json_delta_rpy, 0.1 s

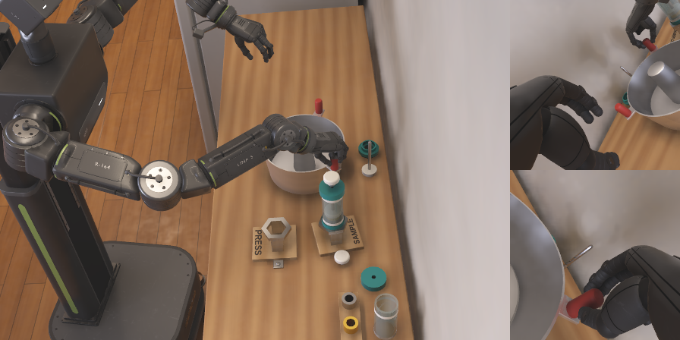R 712 7 944, 22 2 -98, 80 56 19, 12, tips 13 28 103, 19 54 105, 6 52 105, -9 36 47, -18 35 43. L 495 249 1064, 29 3 -96, -90 35 -27, 42, tips 12 -12 104, 20 -66 105, 5 -67 105, -9 -34 55, -18 -33 50. Camera 871 -1217 2223, -20 66 -72, 98 18 -10

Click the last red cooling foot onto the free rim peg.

{"right": {"position": {"x": 0.6, "y": 0.1, "z": -0.4}, "grip": 0.00}, "left": {"position": {"x": 0.8, "y": 0.1, "z": -0.5}}}
